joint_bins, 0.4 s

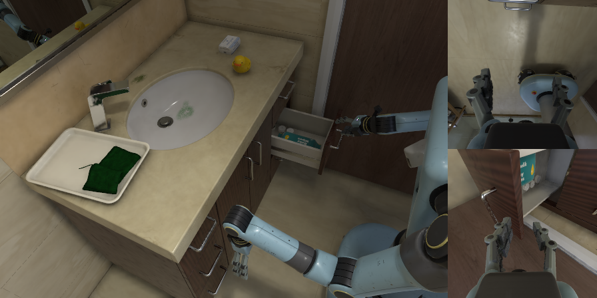R joints -28 36 119 -19 -49 -39, 360 -455 215, 66 -38 -65, 70 -1 72, 42. L joints 27 0 91 0 -115 0, 476 242 222, -12 0 -99, 0 -100 0, 104. Torso joints 236. Camera 281 602 1241, 36 -55 -76, -89 -46 -9

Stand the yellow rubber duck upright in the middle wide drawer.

191 138 139 205 48 64 128 128 128 128 128 128 128 255 128
